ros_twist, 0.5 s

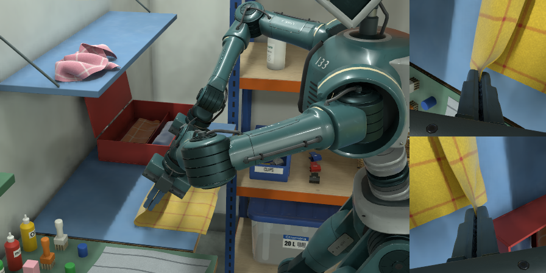R 501 -122 66, 48 1 -88, 88 1 48, 2. L 502 129 66, 51 0 -86, -86 -1 -51, 2. Base. Camera 147 1266 799, 17 -89 -42, -98 -19 0

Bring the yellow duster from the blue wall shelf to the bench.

right_twist: {linear: {x: -0.075, y: 0.000, z: -0.065}, angular: {x: 0.00, y: -0.32, z: 0.00}}
right_gripper: {position: 0.000}
left_twist: {linear: {x: -0.067, y: 0.000, z: -0.062}, angular: {x: 0.00, y: -0.32, z: -0.01}}
left_gripper: {position: 0.000}
cmd_vel: {linear: {x: 0.000, y: 0.000}, angular: {z: 0.000}}
